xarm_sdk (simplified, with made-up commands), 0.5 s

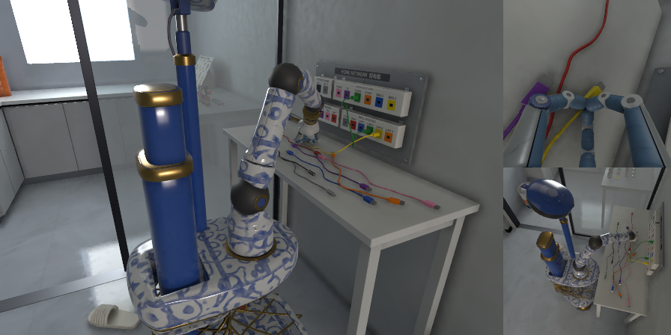R 495 381 15, 26 56 -79, 95 0 32, 2, tips 0 -10 133, 6 3 130, -9 6 133. Base. Camera -255 -726 443, 37 84 -39, 91 -41 -1
arm.set_servo_cartesian([495.0, 381.1, 15.3, 158.1, -32.1, 102.3])
arm.set_gripper_position(11)
arm.move_thumb(0.0, -9.5, 132.6)
arm.move_index(5.8, 3.2, 130.3)
arm.move_middle(-8.6, 6.3, 132.7)
base.move(0.0, 0.0, 0.0)

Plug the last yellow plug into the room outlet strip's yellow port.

arm.set_servo_cartesian([484.4, 381.4, 33.2, 158.0, -32.1, 102.3])
arm.set_gripper_position(0)
arm.move_thumb(0.0, -3.5, 128.6)
arm.move_index(1.1, 0.7, 127.4)
arm.move_middle(-1.0, 0.7, 126.8)
